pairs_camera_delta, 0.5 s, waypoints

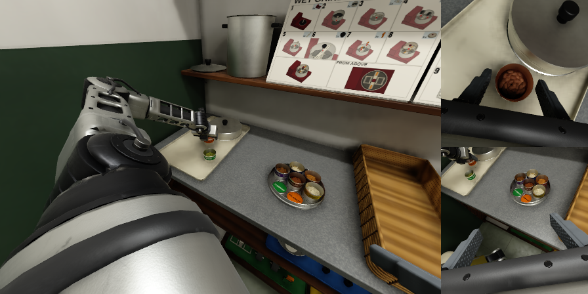R 251 127 177, -9 4 99, 99 -6 9, 110. L -63 -54 773, 10 22 97, 99 9 -12, 72. Base. Camera 481, 0 -79 -62

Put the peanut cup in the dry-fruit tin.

L: position x=+0 y=+0 z=+0 grip=-21 | base forward=+0 left=+0 turn_left=+0.0
